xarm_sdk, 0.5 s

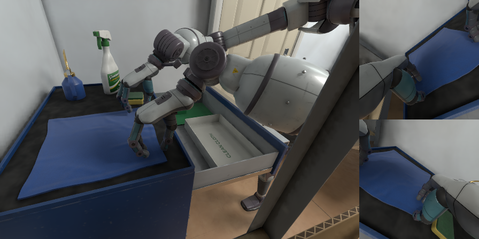R 857 -169 192, 8 0 -100, 100 2 8, 36, tips 21 30 154, 30 86 155, 6 86 155. L 850 74 193, 8 6 -99, -100 -2 -8, 35, tips 21 -30 153, 30 -85 155, 6 -85 154. Base. Camera 926 425 507, -33 -78 -53, -93 36 5
right.set_servo_cartesian([857.2, -169.4, 192.5, 175.3, 0.0, 91.3])
right.set_gripper_position(254)
right.move_thumb(21.5, 30.3, 153.5)
right.move_index(30.0, 86.3, 154.7)
right.move_middle(5.7, 86.2, 154.6)
left.set_servo_cartesian([849.8, 74.0, 193.2, -175.3, 3.6, -88.8])
left.set_gripper_position(247)
left.move_thumb(21.3, -30.3, 153.2)
left.move_index(29.6, -85.2, 154.6)
left.move_middle(5.8, -85.4, 154.5)
base.move(0.0, 0.0, 0.0)

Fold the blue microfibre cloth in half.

right.set_servo_cartesian([857.1, -169.2, 192.6, 175.3, 0.0, 91.3])
right.set_gripper_position(255)
right.move_thumb(21.6, 30.2, 153.6)
left.set_servo_cartesian([850.5, 74.2, 194.8, -175.2, 3.5, -88.7])
left.set_gripper_position(245)
left.move_thumb(21.5, -30.6, 153.2)
left.move_index(29.6, -85.4, 154.7)
left.move_middle(6.5, -85.7, 154.3)
